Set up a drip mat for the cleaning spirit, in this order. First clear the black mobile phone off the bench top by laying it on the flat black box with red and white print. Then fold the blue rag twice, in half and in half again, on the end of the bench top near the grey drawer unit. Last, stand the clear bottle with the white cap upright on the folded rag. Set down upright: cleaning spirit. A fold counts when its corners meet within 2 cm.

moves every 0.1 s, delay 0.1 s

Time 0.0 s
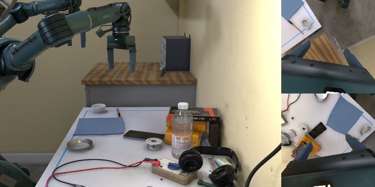C515 R480552540500600500429500571110e437513480 L417540642500600500429500571110e344498653

hold
R501502500500502499500
R502506499500505498500
R505513498501510497500
R508521496502515495489
R510528494502521493500
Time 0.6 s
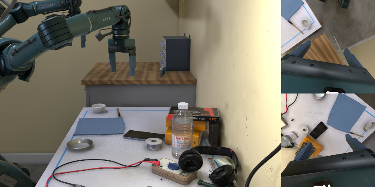C515 R482556539503600501438501578106e437514479 L417540642500600500429500571110e344498653

R511532494502525492493
R512534494502526492500
R513535493502527491500
R513535492502527491500e498513494
R512534493502527491500
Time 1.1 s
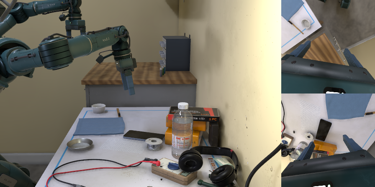C515 R488574535519598499482504598094e437529473 L417540642500600500429500571110e344498653

R512534492502527491500
R512535492502525492500
R512535491501521493500
R512535492501516495500
R511533493501510497500
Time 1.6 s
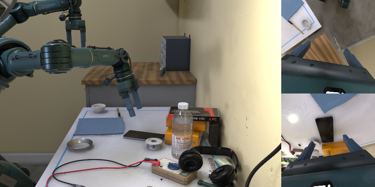C515 R495593530531595490527502596094e438532473 L417540642500600500429500571110e344498653

R510530493501505498500
R507523495
R504515497
R502508498
hold
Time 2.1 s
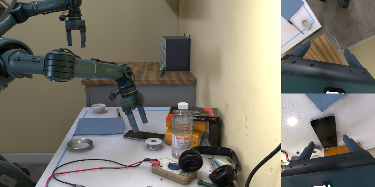C515 R499606528532594489534500594094e439538474 L417540642500600500429500571110e344498653

hold
hold
R500501500
R501504500
R501506499
R500506499500501500500
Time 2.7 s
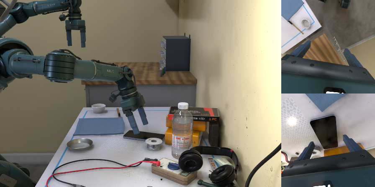C515 R500608527532594489534500594094e440539474 L417540642500600500429500571110e344498653

R500505499
R501505500
R501505500
R501505499
R501505499
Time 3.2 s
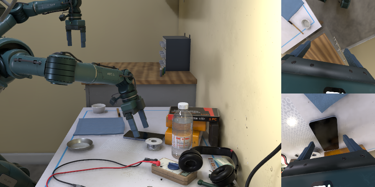C515 R500611527532594488535500594094e440541474 L417540642500600500429500571110e344498653

R500506499
R500506499
R500505500
R500504500
R500504500
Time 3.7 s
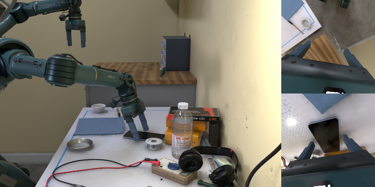C515 R500613527532594489535500594094e440542474 L417540642500600500429500571110e344498653

R500505500
R500505500
R500500500
hold
hold
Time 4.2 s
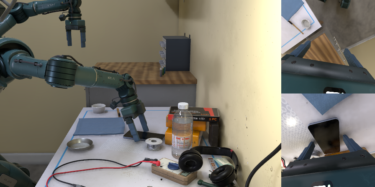C515 R500614527532594488535500594094e440543475 L417540642500600500429500571110e344498653

hold
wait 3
R500500500500501500466
hold
R500500500500500500500
hold
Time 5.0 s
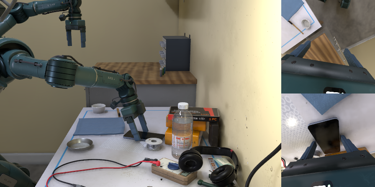C515 R500614527532594488535500593077e440543475 L417540642500600500429500571110e344498653

hold
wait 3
R499497500
R498492500
R497483501
R496474501
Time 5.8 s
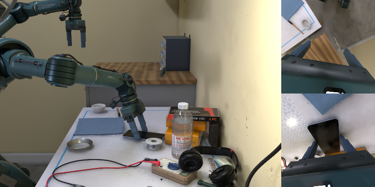C515 R500613527532594488535500594073e440542474 L418540642500600500429500571110e344498653

R495463501
R496454501
R498450501
R501450500
R510457498500499500500
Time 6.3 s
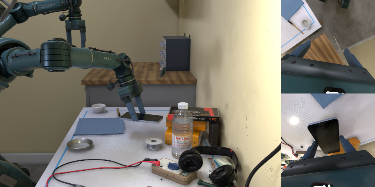C515 R497592527532594488535500594073e437530473 L417540642500600500429500571110e344498653

R520467497499498500500e506509504
R528482496499497500500e510506509
R533493494500496500500e508487513
R539497494500496500500e509475519
R547497494500495499500e513474527
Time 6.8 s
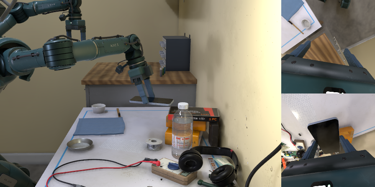C515 R508578525531594490531500595073e440528476 L418540642500600500429500571110e344498653

R552499494500494499500
R554499493500494499500
R551500494500494498500
R544503495499495498500
R533506495499497498500
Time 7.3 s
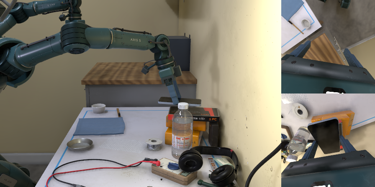C515 R535578522532595494520500598073e449519495 L417540642500600500429500571110e344498653

R520509497500498498500
R509509498500499499500
R504507499
R501504501
hold
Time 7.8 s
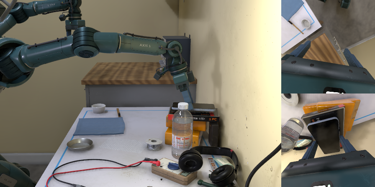C515 R545583521533594494517500599073e454524505 L417540642500600500429500571110e344498653

hold
hold
hold
R501501500
R501502501
R501502502
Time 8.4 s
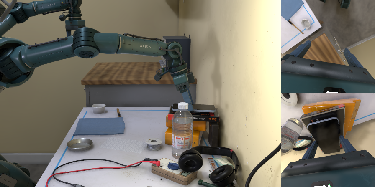C515 R545583521533594494517500599073e454524505 L417540642500600500429500571110e344498653

R501502503
R501502502
R500503500
R500503500
R500502499
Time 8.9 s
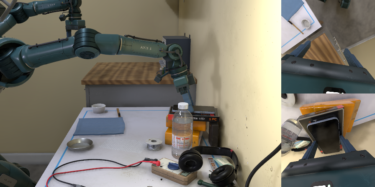C515 R545585522533594494517500599073e455525506 L418540642500600500429500571110e344498653

R500502500
R499504500
R500499500500500500500
hold
hold
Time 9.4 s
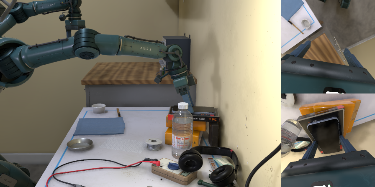C515 R545586522534594495517500599073e455525506 L418540642500600500429500571110e344498653

hold
hold
hold
R500500500500500500515
hold
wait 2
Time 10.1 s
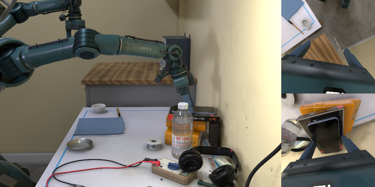C515 R545586522534594494517500599085e455525506 L417540642500600500429500571110e344498653

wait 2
R500496500
R499492500
R494487502500500501497
R486485506500499501500
R475487512500498502500
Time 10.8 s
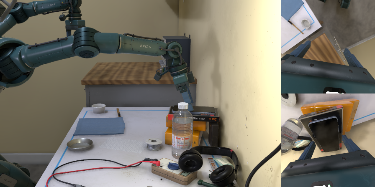C515 R544582523533594494517500599086e454523505 L417540642500600500429500571110e344498653

R464491516500498504500
R456497519501497505500
R451502522501496505482
R448504523500496506500
R448504523500497506472
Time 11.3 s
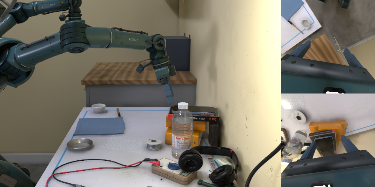C515 R524579531528596496512500599077e447519492 L417540642500600500429500571110e344498653

R448505523501497506500
R448506523501497506471
R448507523500496506500
R447508522500496506500
R448508522501497506500
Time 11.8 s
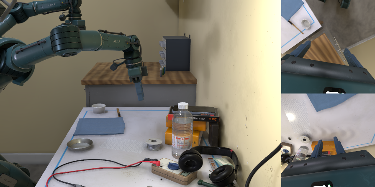C515 R496581544519598498505501600032e443520484 L417540642500600500429500571110e344498653

R448508522501497507500
R449509522500496507500
R449510522500496506500
R448511521501497506500
R449511521501497506500
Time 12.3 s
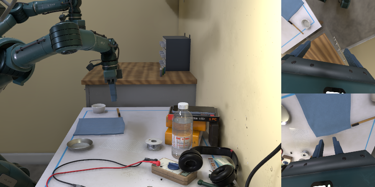C515 R469586555509600499498501600030e443518485 L417540642500600500429500571110e344498653

R454510519501497506500
R460509517501497505500
R472507512500498504500
R482504508500499503500
R492502504
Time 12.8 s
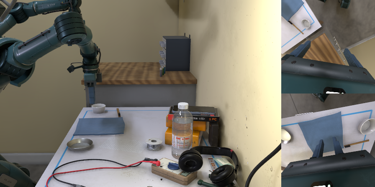C515 R447591564501600499493501600030e445511494 L417540642500600500429500571110e344498653

hold
hold
R500500500
R500501501
R502504503
R505509506
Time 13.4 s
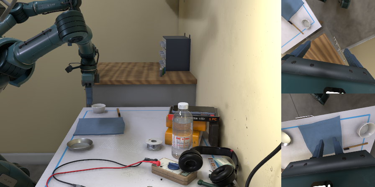C515 R444592566500600500493500600030e445511495 L417540642500600500429500571110e344498653

R509516512
R512522517
R513526519
R513527519
R511525516
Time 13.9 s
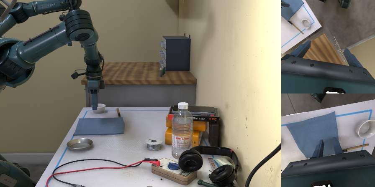C515 R449600571500600500493500600030e450510507 L417540642500600500429500571110e344498653

R509523512
R505519507
R502515503
R500510500
R500506500500501500500
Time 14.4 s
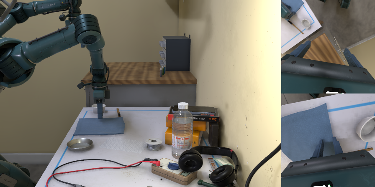C515 R453612578500600500493500600030e453514518 L417540642500600500429500571110e344498653

R500503500
R500501500
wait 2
R500501500
R500502500
hold
R500502500
R500502500500500500490
R500503500500500500490
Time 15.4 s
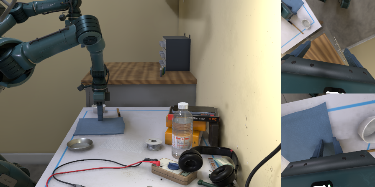C515 R453615578500600500494500600030e454514519 L417540642500600500429500571110e344498653

R500503500500500500490
R500502499500500500490
R500503499500500500490
R500503500500500500495
R500503500500500500495
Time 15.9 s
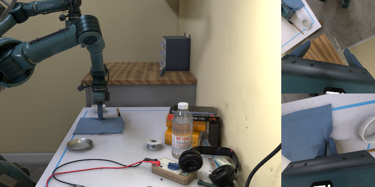C515 R454615578500600500493500600010e454514519 L417540642500600500429500571110e344498653

hold
hold
R500502500
R500502500500500501490
R500503500
hold
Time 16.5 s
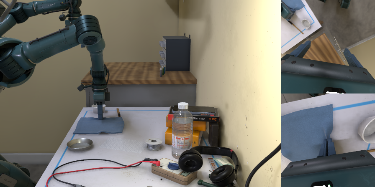C515 R454615578500600500493500600004e454514519 L417540642500600500429500571110e344498653

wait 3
R500498498
R500495496
R500489493
R501482489
R502476485
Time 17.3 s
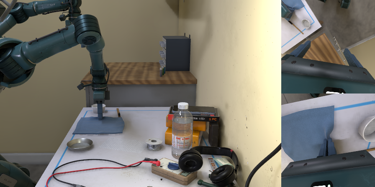C515 R453612576500600500493500600004e453514515 L417540642500600500429500571110e344498653

R501475481500500500500
R502477476
R503482471
R504491467499499500500
R504500466499498500500
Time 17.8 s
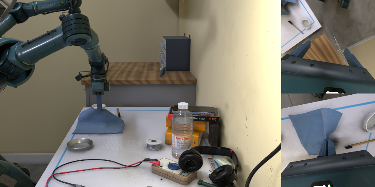C515 R455600565500600501493499600004e447514496 L417540642500600500429500571110e344498653

R503510468499497499500
R503517472499497499500
R502518478
R501516484500499500500
R501511489e495509493
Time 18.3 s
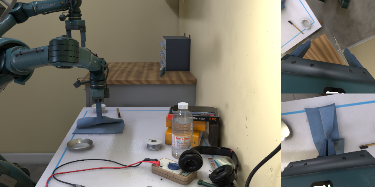C515 R456605549500600500489500599004e442531478 L417540642500600500429500571110e344498653

R501507493
hold
hold
hold
hold
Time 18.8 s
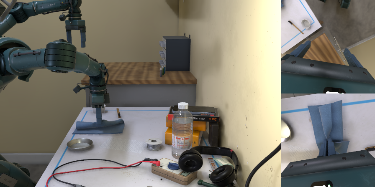C515 R457608546500600500489500599004e440532476 L417540642500600500429500571110e344498653

hold
hold
hold
R500502495
R500504491499501500500
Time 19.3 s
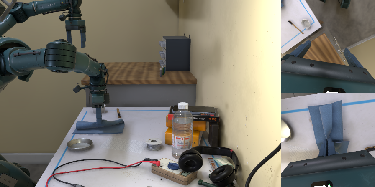C515 R456608546500600500489500599004e440532476 L417540642500600500429500571110e344498653

R500503491500502500500
R500502493500501500540
R500501496500500500540
R500501499500500500540
R500500500500500500540
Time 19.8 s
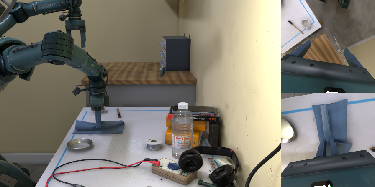C515 R457610542500600500490500600019e438525476 L417540642500600500429500571110e344498653

R500500500500500500536
hold
hold
hold
R500500500500500500488
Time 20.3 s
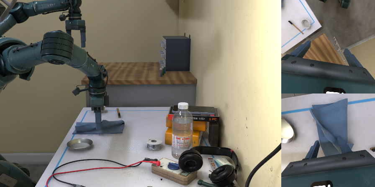C515 R457610542500600500490500600064e438525476 L417540642500600500429500571110e344498653

R501500498
R503500495500500500482
R507499490
R511498486500500500478
R515497484
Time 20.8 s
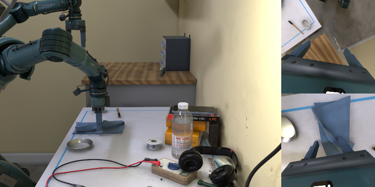C515 R458610540500600500490500600061e437522475 L417540642500600500429500571110e344498653

R517495484
R515490486499499500500
R512484489499498500500
R505481495500493500500
R498482500500487500500
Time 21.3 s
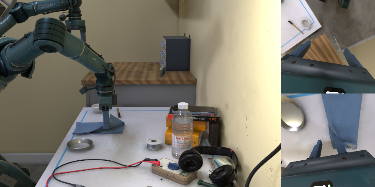C515 R466605532500600500489500599042e433515475 L417540642500600500429500571110e344498653

R492486506500480500500
R489491509500474500496
R487495511500471500500
R486496511500469500500
R486495511500469500500
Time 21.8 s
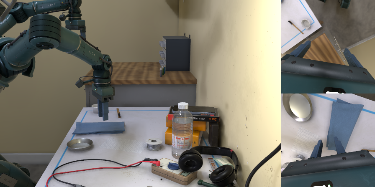C515 R462598535500600500451500587038e431514473 L417540642500600500429500571110e344498653

R486496511500469500500
R486496512500469500500
R485496512500469500500
R485496511500469500500
R486496511500470500500
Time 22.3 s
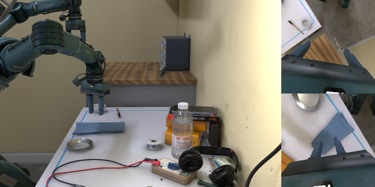C515 R454596541500600500411500545038e433518473 L417540642500600500429500571110e344498653

R488496510500473500500
R489497509500476500500
R492498506500483500500
R495499504500490500500
hold
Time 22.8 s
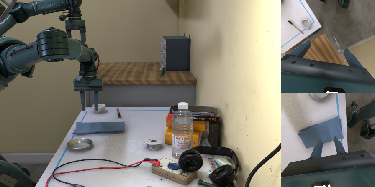C515 R447594546500600500400500499038e436523474 L417540642500600500429500571110e344498653

R500500500500499500500
hold
R500500500
R499501500
R497505499
R493510498500499500500
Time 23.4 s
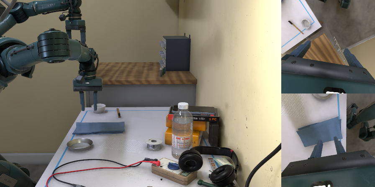C515 R447594547500600500400500495038e436524474 L417540642500600500429500571110e344498653

R487518497500497500500
R483525495500497500500
R484528495500497501500
R487526496
R492522498501499500500
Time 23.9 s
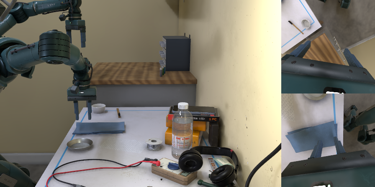C515 R440605544500600500400500491038e437525474 L417540642500600500429500571110e344498653

R496517499
R498512500
R500507500
hold
hold
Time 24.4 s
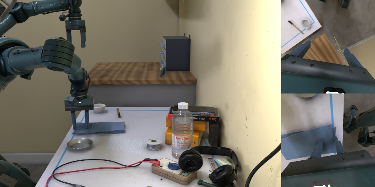C515 R438614544500600500400500490038e439530474 L417540642500600500429500571110e344498653

hold
R500501500
R500502500
R500503500
R500503500
R500503500500500500490
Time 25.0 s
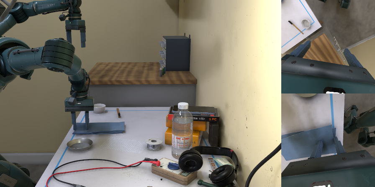C515 R438614544500600500401500490038e439530474 L417540642500600500429500571110e344498653

R500503500500500500490
R500503500500500501490
R499503500500500501490
R499503500500500500490
R499503500499500500491
